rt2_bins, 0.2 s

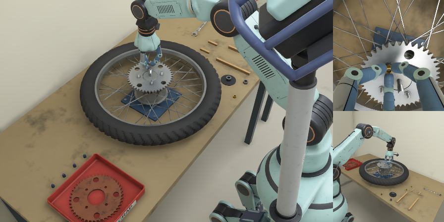R 586 24 154, 0 -1 -100, -98 20 0, 10, tips 0 -12 146, 12 7 146, -10 7 146. Base. Camera -168 777 1083, 44 -49 -75, -76 -66 -1

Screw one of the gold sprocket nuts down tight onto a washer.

0 128 128 125 134 134 128 255 128 128 128 128 128 128 128 128 128 128 128 128
